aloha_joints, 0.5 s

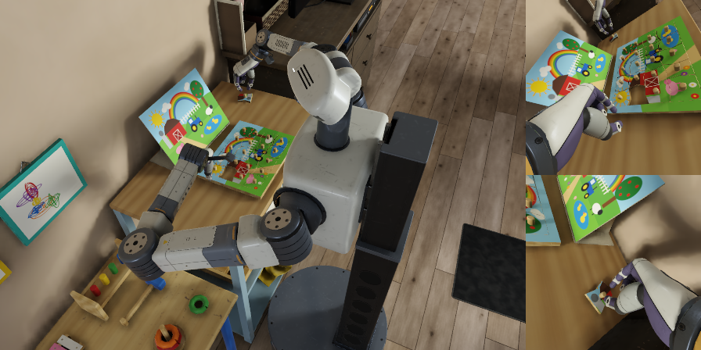R joints 69 61 -75 37 125 -67 -76, 596 -578 56, 3 3 -100, 76 64 4, 8, tips 15 30 125, 16 64 125, 6 43 74, -10 40 66, -21 39 60. L joints 73 24 -86 107 58 -55 25, 474 -78 82, 3 -4 -100, -45 89 -4, 8, tips 15 -30 124, 15 -63 125, 7 -44 73, -10 -40 65, -22 -40 58. Torso joints 583. Base. Camera -130 685 1108, 31 -59 -74, -91 -42 -5
[1.269, 0.415, -1.507, 1.871, 1.016, -0.954, 0.429, 0.08, 0.015, -0.030, 0.124, 0.015, -0.063, 0.125, 0.007, -0.044, 0.073, -0.010, -0.040, 0.065, -0.022, -0.040, 0.058, 1.206, 1.062, -1.301, 0.653, 2.177, -1.161, -1.327, 0.09, 0.015, 0.030, 0.125, 0.016, 0.064, 0.125, 0.006, 0.043, 0.074, -0.010, 0.040, 0.066, -0.021, 0.039, 0.060, 0.583, 0.000, 0.000, 0.000]

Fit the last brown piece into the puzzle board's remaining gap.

[1.328, 0.867, -1.432, 2.193, 1.224, -0.965, 0.297, 0.08, 0.015, -0.030, 0.124, 0.015, -0.062, 0.125, 0.007, -0.043, 0.074, -0.010, -0.040, 0.065, -0.021, -0.039, 0.060, 1.205, 1.064, -1.302, 0.657, 2.177, -1.159, -1.326, 0.08, 0.015, 0.030, 0.125, 0.015, 0.063, 0.125, 0.006, 0.043, 0.074, -0.010, 0.040, 0.066, -0.021, 0.039, 0.059, 0.583, 0.000, 0.000, 0.000]
